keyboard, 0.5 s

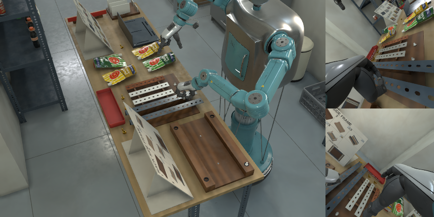R 0 1010 1440, 0 100 0, -93 0 -37, 72, tips 15 -12 123, 16 105 124, 6 44 74. L 65 1224 1311, -8 100 3, 95 9 -31, 0, tips 18 -36 106, 19 -54 108, 7 -44 65. Base. Camera 2178, -2 70 71, 100 3 0

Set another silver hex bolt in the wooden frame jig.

L> d24 r4 s139 q3
